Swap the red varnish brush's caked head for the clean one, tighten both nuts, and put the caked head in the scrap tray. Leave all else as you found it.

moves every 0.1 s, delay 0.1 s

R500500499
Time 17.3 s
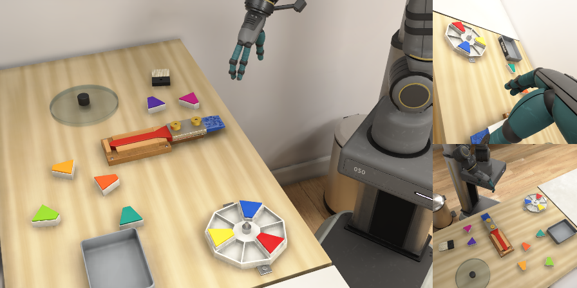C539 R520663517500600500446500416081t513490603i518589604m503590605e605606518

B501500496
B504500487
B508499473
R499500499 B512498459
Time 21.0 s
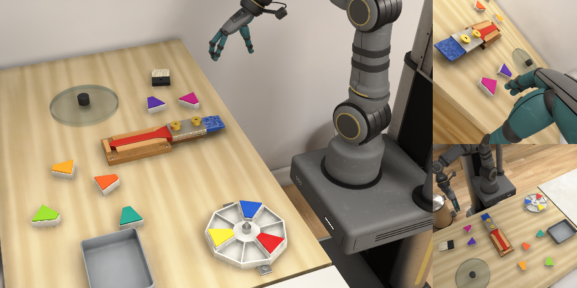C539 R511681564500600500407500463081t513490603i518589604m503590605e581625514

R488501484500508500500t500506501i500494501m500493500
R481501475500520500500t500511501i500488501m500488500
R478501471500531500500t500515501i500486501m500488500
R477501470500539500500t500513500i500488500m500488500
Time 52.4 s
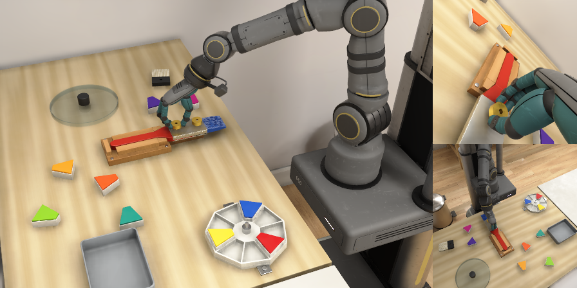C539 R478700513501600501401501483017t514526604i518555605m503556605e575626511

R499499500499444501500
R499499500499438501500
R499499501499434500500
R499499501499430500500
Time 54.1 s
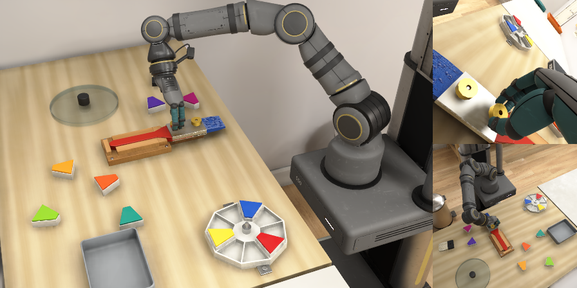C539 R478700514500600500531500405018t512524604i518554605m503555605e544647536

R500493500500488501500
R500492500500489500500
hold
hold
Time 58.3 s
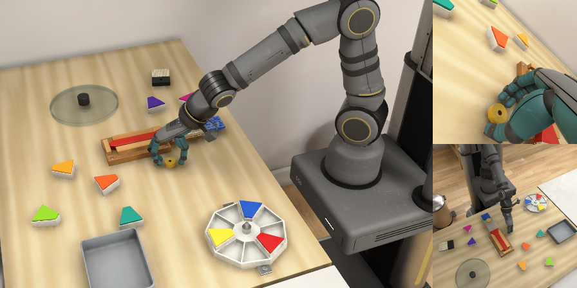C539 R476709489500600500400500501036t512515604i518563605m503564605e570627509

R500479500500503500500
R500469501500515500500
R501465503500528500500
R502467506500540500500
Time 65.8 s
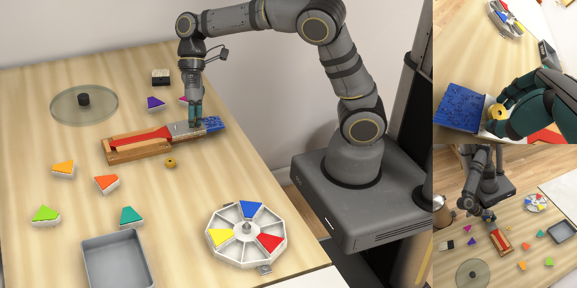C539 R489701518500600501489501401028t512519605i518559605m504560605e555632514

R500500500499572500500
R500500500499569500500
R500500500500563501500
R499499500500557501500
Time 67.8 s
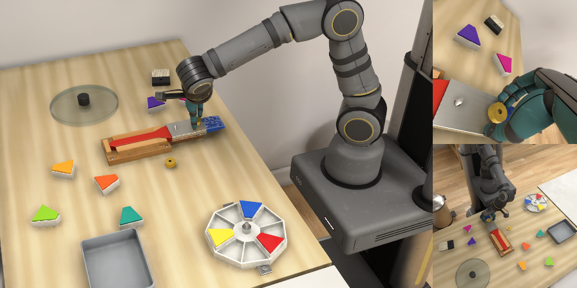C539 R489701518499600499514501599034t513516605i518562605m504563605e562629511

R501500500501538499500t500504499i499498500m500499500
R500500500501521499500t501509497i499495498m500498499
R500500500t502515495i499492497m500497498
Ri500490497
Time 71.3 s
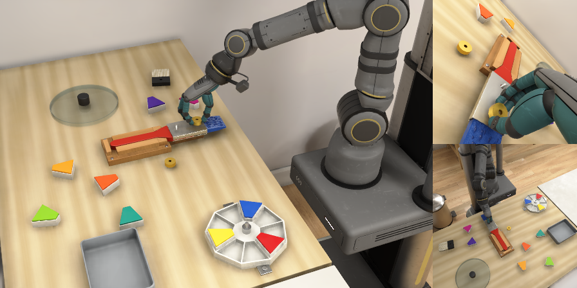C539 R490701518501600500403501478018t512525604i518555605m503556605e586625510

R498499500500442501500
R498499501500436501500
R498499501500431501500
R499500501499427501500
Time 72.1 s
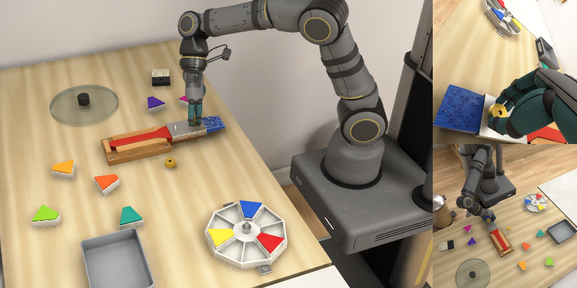C539 R490700518500600501494501400018t512525604i518554605m503555605e556632513

R499500500500470499500t499500500i500499500m500499500
R500500500500492500500t500499500i500501500m500501500
R500500500500515500500t500499500i500502500m500502500
R500500500500537500500t500498500i500502500m500503500
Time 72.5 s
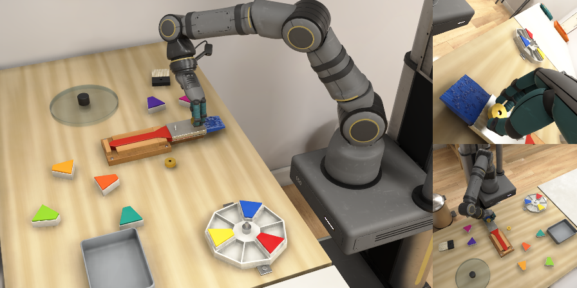C539 R490700518500600500534500406021t512523605i518556605m503556605e548636514

R500499499500554500500t500498500i500503500m500503500
R500499499500566500500t500491500i500508500m500507500
R500499499500572500500t500493500i500508500
R500499499500573500500i500505500
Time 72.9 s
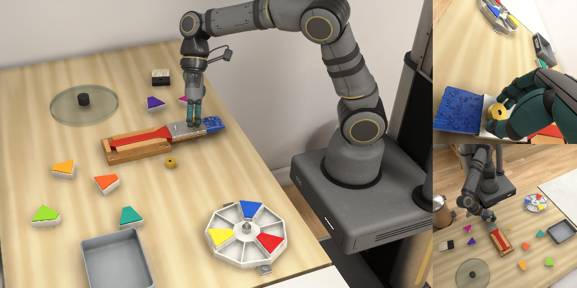C539 R489700518500600500480500402031t512518605i518561606m503561605e557631513

R500500500500571500500
R500500500500566501500
R500500500500560501500
R499499500500555501500
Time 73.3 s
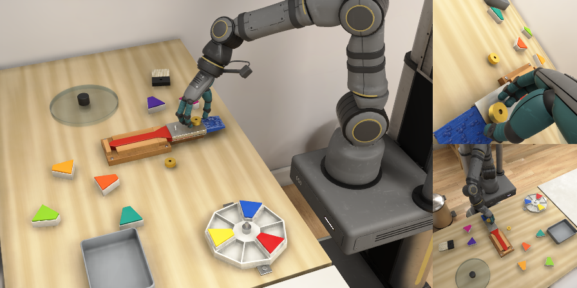C539 R490701518501600501419501442037t512515605i518564606m503564605e576626511

R499499500500551501500
R498499500500549501500
R498498500500548501500
R497499499500548501500
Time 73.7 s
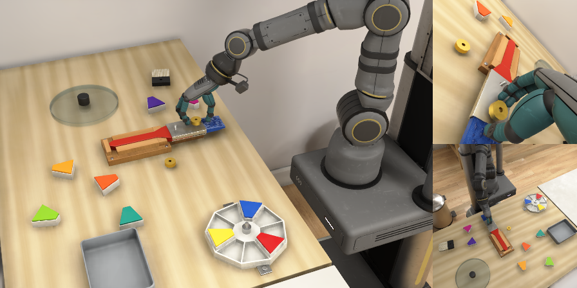C539 R490701518501600501401501487037t512515605i518564606m503564605e586625510

R497499500500548501500
R498500500500548501500
R498499501500549501500
R498499501501553501500
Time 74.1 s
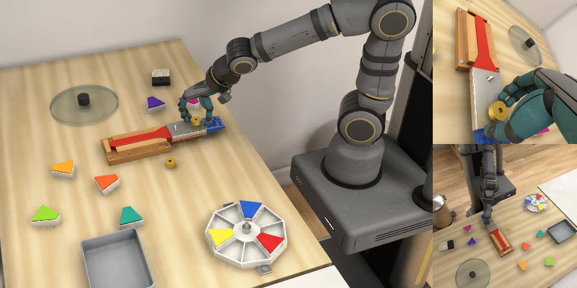C539 R490701518501600500409501542037t512515605i518564606m503564605e587625506

R498498501501558501500
R498499501501564501500
R498499501501569502500
R498499501501573501500
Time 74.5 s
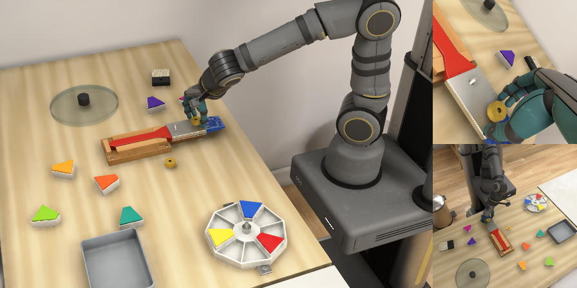C539 R490701518501600499442501581037t512515605i518564606m503564605e579625506

R498499501501575501500e434520518
R499500501501571500500t501508500i500494500m500494500
R500500501501563499500t501512500i500488500m500489500
R501500501501547499500t500507500i500488500m500488500
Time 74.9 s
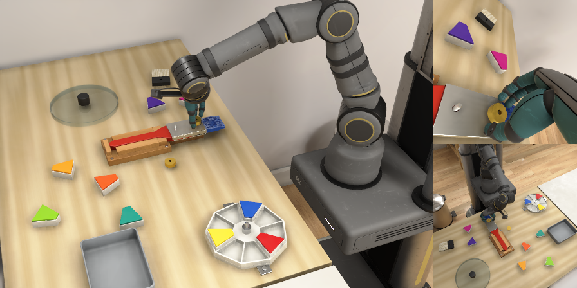C539 R489700518499600499524501597032t512518605i518562606m503562605e560630511

R501500500501529499500t500506500i500494500m500495500
Rt500501499m500500499
Rt501508498i499495498m501499499
Rt502514496i499491497m501496498
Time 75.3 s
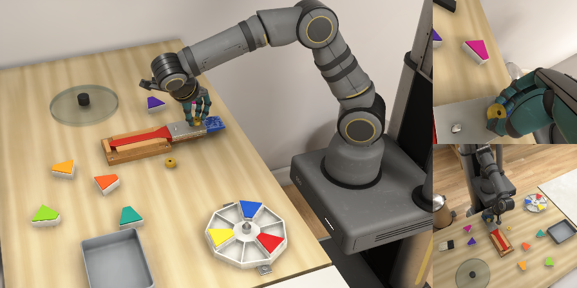C539 R489700518500600500554500584021t512522605i518555606m503556605e551635513

Rt502515496
Rt502515495i499490496m500495498
R500500500500492500500t502516495i499489496
R500500500500479500500
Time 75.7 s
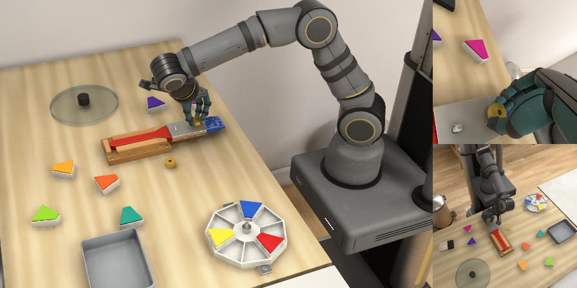C539 R489700518500600500554500584018t513524604i518554605m504555605e551635513

R500499500500462500500i499490497
R500499499500446500500
R500499499500434500500
R501499499500428500500
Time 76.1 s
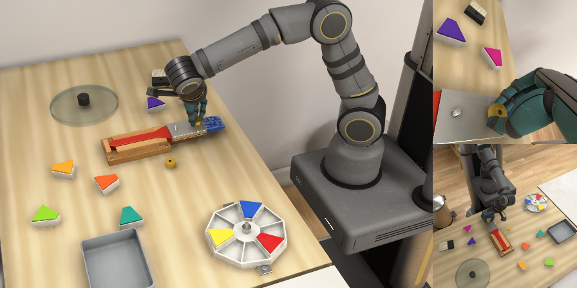C539 R489701518500600500518500598018t514524604i518554605m503555605e557631511

R501499499500427500500
R501500499500429500500
R501500499500434500500
R501500499500440500500
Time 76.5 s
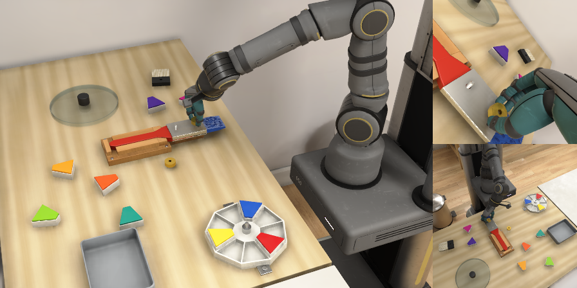C539 R489701518500600499445501583018t514525604i518554605m503555605e576626507

R501500500500446500500t500514496i499489497
R500499500500450501500
R500499500500452501500
R500499501500452501500
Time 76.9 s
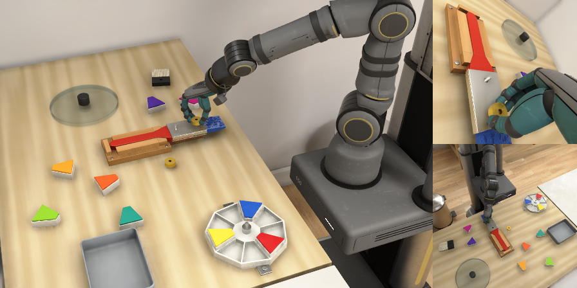C539 R490700518501600500410501545017t514525604i518555606m503556605e587625505

R500500501500453500500
R500500501500453500500t499513496i500487496
R500500500499452500500
R499500500499450501500
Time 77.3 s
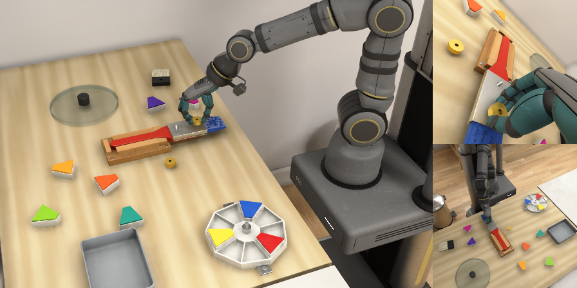C539 R490700518501600500400501490017t514525604i518555606m503555605e588625509

R499500500499447501500
R499500500500442501500
R498499501500436501500
R498499501500431500500
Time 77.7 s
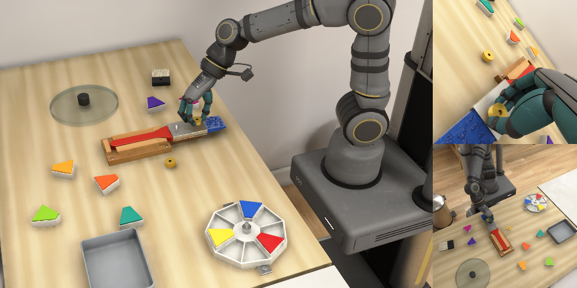C539 R490700518501600500421501439017t513525604i518554605m503555605e579625511

R498500501499427500500t500515495i499490497e437518509
R499500501499425500500
R500500501499429500500
R500500501499437500500
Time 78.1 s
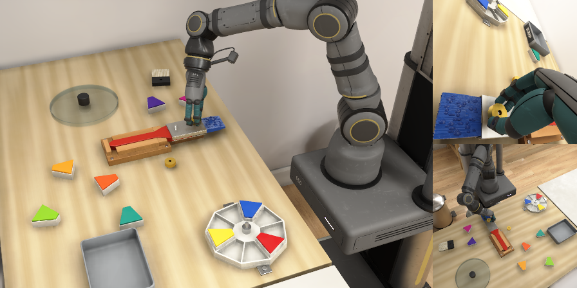C539 R490700518500600501485501401018t513524604i518554605m503555605e561630513

R500500501499453500500t500508498i499495498m500498499
R499500500500471500500t501500500i500499500m500499500
R500500500500493500500t500499500i500501500m500501500
R500500500500515500500t500499500i500501500m500502500
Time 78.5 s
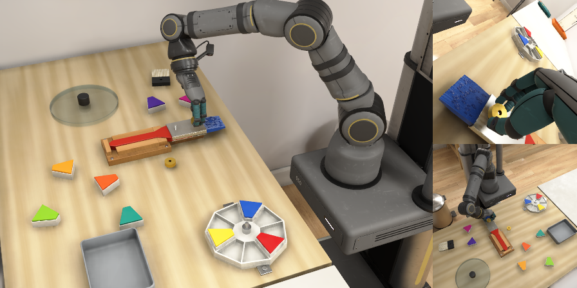C539 R490700518500600500534500406020t513523605i518555606m503555605e549636515

R500500500500536500500t499498500i500502500m500503500
R500500500500554500500t500498500i500503500m500503500
R500499499500566500500t500492500i500510500m500508500
R500499499500573500500t500493500m500506500
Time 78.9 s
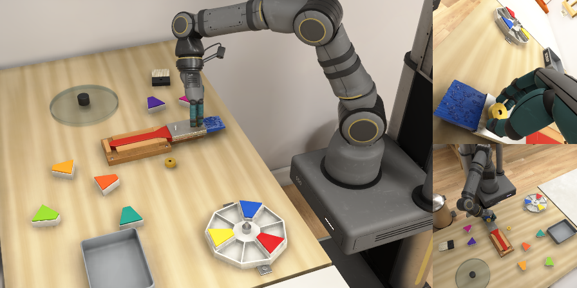C539 R490700518500600501499501400025t513521605i518558606m503559605e554633514

R500499499500573500500i500506500
R500499500499571500500i499501500
R500499500499566500500
R499500500500560501500
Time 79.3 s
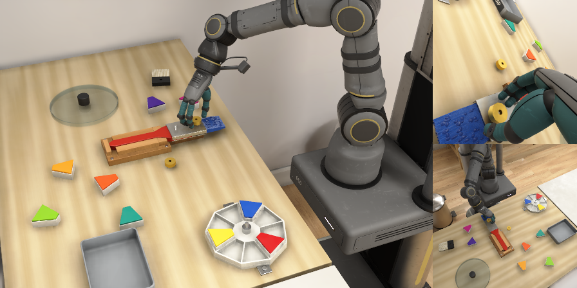C539 R490700518501600501436501423037t513515605i518565606m503564605e571626512

R499500500500555501500
R498500499500551501500
R498499500500549501500
R498498500500548501500
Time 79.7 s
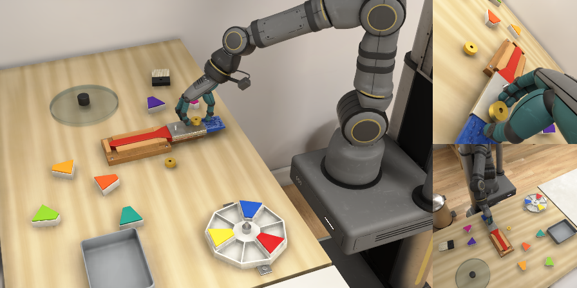C539 R490701518501600500402501480037t513515605i517564606m503564605e585625511

R498498500500547501500
R498499499500547501500
R498500500500548501500
R498500501500550501500
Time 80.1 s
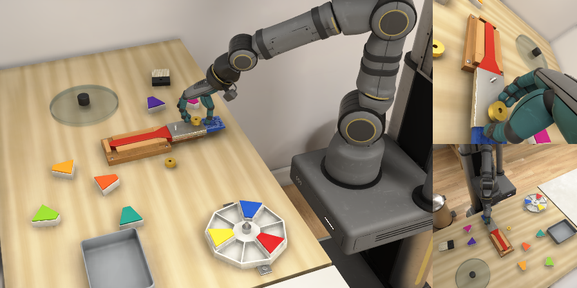C539 R490700518501600500403501523037t513515605i517564606m503564605e588625507

R498499501501553501500
R498498501501558501500
R498498501501564501500
R497498501501569501500
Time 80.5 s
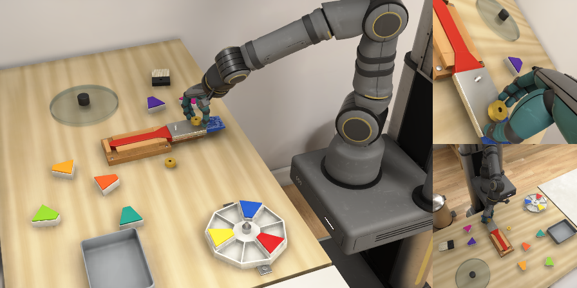C539 R490701518501600499435501576037t513515605i517564606m503564605e583625505

R498499501501573501500
R499500501501575500500
R500500501501571500500t500506500i500493500m500495500
R500500501501563499500t500512500i500488500m500489500
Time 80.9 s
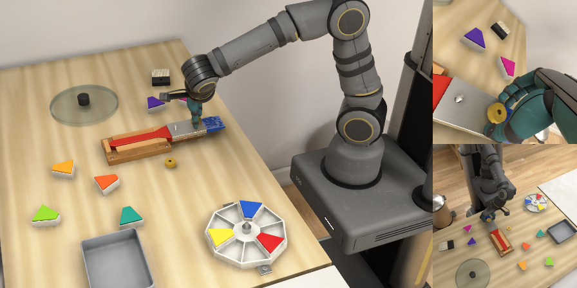C539 R489700518500600499495501600037t513515605i517564606m503564605e565628510

R500500501501547499500i500488500m500488501
R500500500501529499500t500504499i500496499m500499500
Rt501508498i500494498m500500499
Rt502514495i500491496m501498497
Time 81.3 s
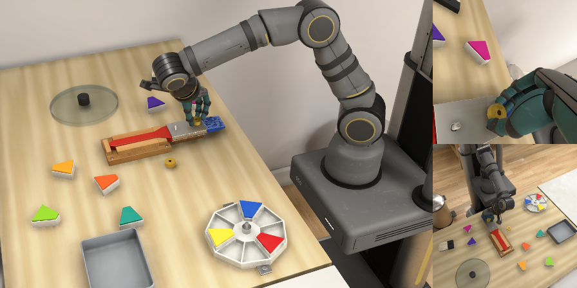C539 R489700518500600500551500586020t512523605i518555606m503555606e552634512

Rt502512496i500492497m500497498
Rt501506499i499495499m500499500
Rt501507498i499494498m500499500
R501499500500493500500t501508498
R500500500500479500500t501510498i499492498m500497499
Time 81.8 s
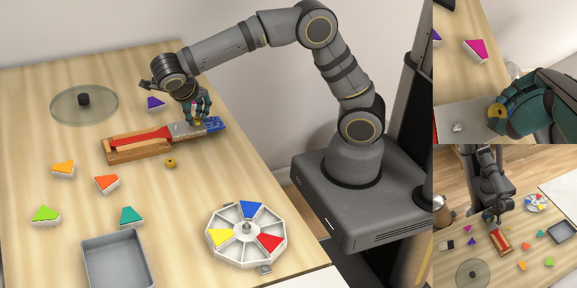C539 R489700518500600500554500584019t513524604i518555605m503557605e551635512

R500499500500462500500
R500499500500446500500
R501499500500434500500
R501500499500428500500
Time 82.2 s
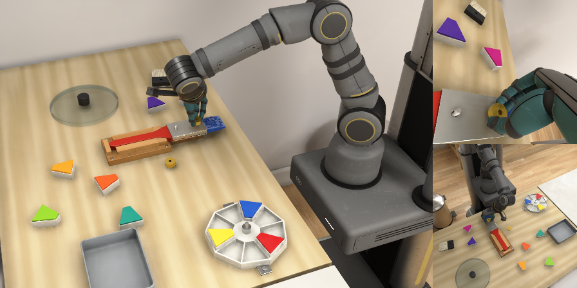C539 R489700518500600500526500596019t513524604i517555605m503556605e557631511

R501500499500427500500t501511497i500491498
R501500499501430500500t500512496i500490497m501497499
R501500499500434500500t500513496i500489497m501496499
R501500500500440500500t500514495i500488496
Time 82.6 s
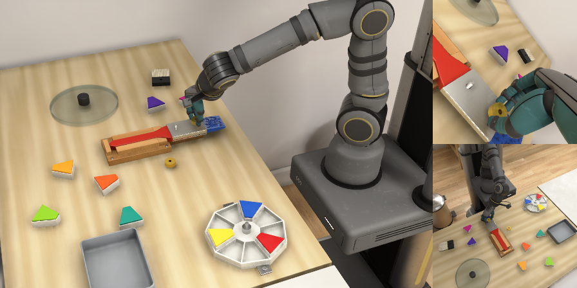C539 R489700518501600500445501584018t514525604i518555605m503556604e576626507

R501500500500445500500
R500499500500449501500
R500499501500452501500
R500499501500453501500
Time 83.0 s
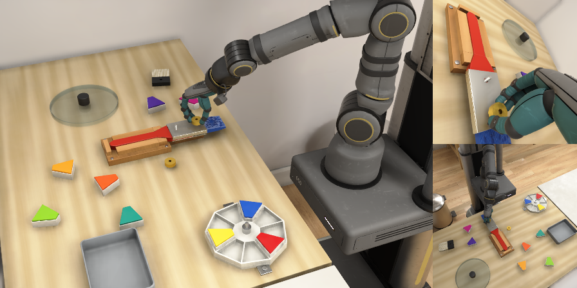C539 R490700518501600500408501538018t513526604i518555605m504556605e587625505

R500500501499453501500
R500500501499453500500
R499500501499452500500
R499499500500450500500
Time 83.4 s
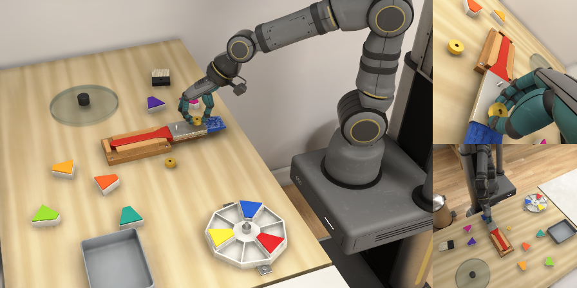C539 R490700518501600500400501496018t513525604i518555605m504556605e588625510

R499499500500447501500
R499499500500442501500
R498499501499437501500
R498499501499431501500
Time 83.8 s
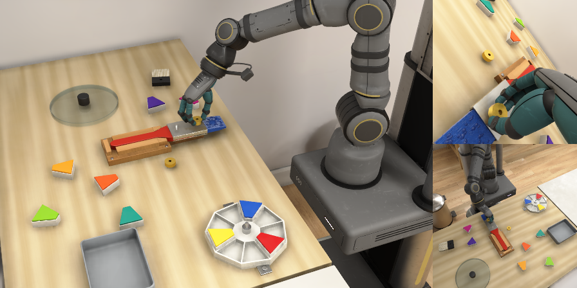C539 R490700518501600501421501439018t513525604i518554605m504556605e579625511

R498499501499427501500e437518508
R499500501499425500500
R500500501499429500500
R500500501499437499500
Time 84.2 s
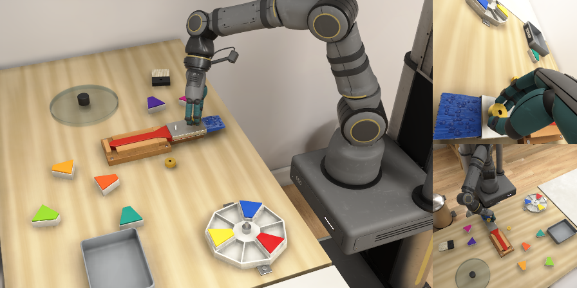C539 R490700518500600501475501403018t513525604i518554605m504556605e561630513

R500500501500453500500t501507498i499495498m500498499
R500500500500471500500t500501500i500500501m500499500
R500500500500493500500t500499500i500501500m500501500
R500499500500515500500t499499500i500501500m500502500
